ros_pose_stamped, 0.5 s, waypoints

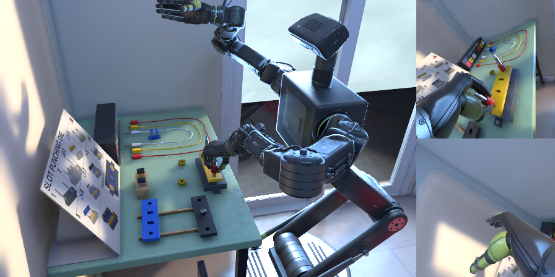R 469 -206 564, 85 51 17, 51 -86 2, 96, tips 15 -12 123, 21 106 124, 4 106 125, -13 107 122, -28 104 102. L 373 21 85, 10 -15 -98, -64 75 -18, 16, tips 15 -30 124, 24 -59 125, 6 -62 125, -10 -42 56, -22 -42 51. Camera 608 1001 815, -18 -83 -52, -98 21 0
right_pose: {position: {x: 0.4688, y: -0.2055, z: 0.5640}, orientation: {x: -0.619, y: -0.177, z: -0.740, w: 0.197}}
right_gripper: {position: 0.0960}
right_thumb: {thumb_x: 0.0150, thumb_y: -0.0120, thumb_z: 0.1231}
right_index: {index_x: 0.0211, index_y: 0.1056, index_z: 0.1242}
right_middle: {middle_x: 0.0040, middle_y: 0.1063, middle_z: 0.1253}
right_ring: {ring_x: -0.0125, ring_y: 0.1067, ring_z: 0.1216}
right_little: {little_x: -0.0281, little_y: 0.1044, little_z: 0.1022}
left_pose: {position: {x: 0.3732, y: 0.0210, z: 0.0846}, orientation: {x: -0.346, y: 0.934, z: -0.087, w: 0.019}}
left_gripper: {position: 0.0158}
left_thumb: {thumb_x: 0.0147, thumb_y: -0.0296, thumb_z: 0.1242}
left_index: {index_x: 0.0236, index_y: -0.0589, index_z: 0.1254}
left_middle: {middle_x: 0.0058, middle_y: -0.0619, middle_z: 0.1250}
left_ring: {ring_x: -0.0104, ring_y: -0.0422, ring_z: 0.0561}
left_little: {little_x: -0.0221, little_y: -0.0418, little_z: 0.0508}

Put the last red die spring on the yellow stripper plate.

right_pose: {position: {x: 0.4687, y: -0.2054, z: 0.5641}, orientation: {x: -0.618, y: -0.177, z: -0.740, w: 0.198}}
left_pose: {position: {x: 0.3730, y: 0.0210, z: 0.0717}, orientation: {x: -0.350, y: 0.932, z: -0.089, w: 0.023}}
left_gripper: {position: 0.0010}
left_thumb: {thumb_x: 0.0158, thumb_y: -0.0416, thumb_z: 0.1211}
left_index: {index_x: 0.0230, index_y: -0.0525, index_z: 0.1234}
left_middle: {middle_x: 0.0058, middle_y: -0.0564, middle_z: 0.1230}
left_ring: {ring_x: -0.0106, ring_y: -0.0421, ring_z: 0.0562}
left_little: {little_x: -0.0217, little_y: -0.0418, little_z: 0.0507}
